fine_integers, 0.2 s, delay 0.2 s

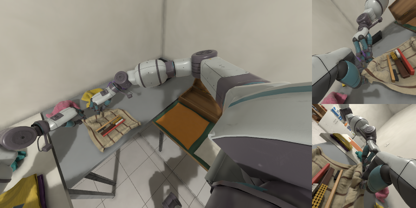R 724 -87 894, 25 41 -88, 3 90 43, 0, tips 21 47 154, 30 63 155, 6 60 154. L 731 8 888, 25 -34 -91, -30 86 -41, 0, tips 20 -51 153, 32 -62 155, 6 -59 153. Base. Head -45 48. Camera 186 -55 1407, 47 -47 -74, -71 -71 0
72420,-8721,89368,1185,28301,6299,0,2083,4657,15393,3007,6278,15497,638,5950,15401,73103,761,88751,-5279,28455,-5757,0,1996,-5099,15287,3200,-6165,15471,632,-5867,15341,0,0,0,-7836,8391

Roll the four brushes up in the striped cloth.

71506,-8757,89214,1279,27977,6238,0,2381,6856,14597,2885,4808,14927,671,5443,15135,71487,716,89321,-4206,28119,-5907,0,2330,-6834,14605,2936,-4845,14921,628,-5484,15128,-6,-1,0,-7829,8392
